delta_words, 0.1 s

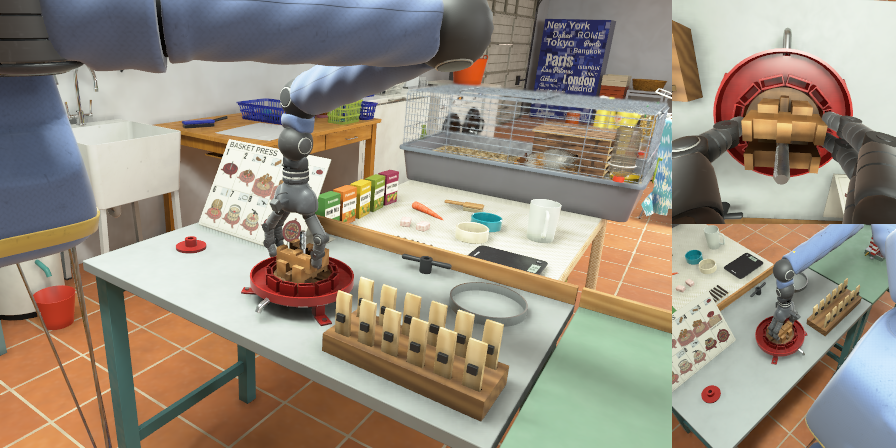R -75 493 1141, 2 100 2, -81 0 58, 97, tips 0 -60 177, 15 59 178, -15 59 178. Base. Camera 1415, 1 34 94, 100 -4 0

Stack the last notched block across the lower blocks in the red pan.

R down 1 tipaway 0 close 15t500503500i500498500m500498501 B500500500
